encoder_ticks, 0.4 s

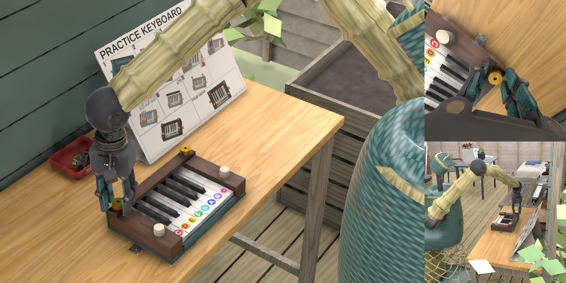R joints 139 -10 53 92 -31 -57 133, 603 282 79, -1 1 -100, 92 39 0, 36. Torso joints 429. Camera -189 1018 1049, 47 -64 -61, -80 -60 0
3627,1930,2648,3100,1695,1397,3564,36,429

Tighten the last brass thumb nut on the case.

3664,1948,2681,3110,1704,1359,3578,77,429
